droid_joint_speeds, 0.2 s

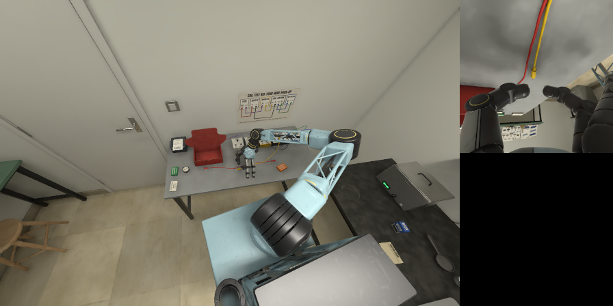R joints 71 92 63 107 115 -60 13, 554 -97 52, -19 49 -85, -98 -18 11, 23, tips 0 -24 158, 30 124 157, 0 22 160, -30 124 157. Torso joints 684. Camera 9 178 1027, 56 -20 -80, -34 -94 0

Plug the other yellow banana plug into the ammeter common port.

[-0.03, 0.08, -0.09, -0.04, -0.11, 0.12, -0.01, 0.85, 0.000, 0.000, 0.000, 0.000, 0.000, 0.000, 0.000, 0.000, 0.000, 0.000, 0.000, 0.000, 0.000]
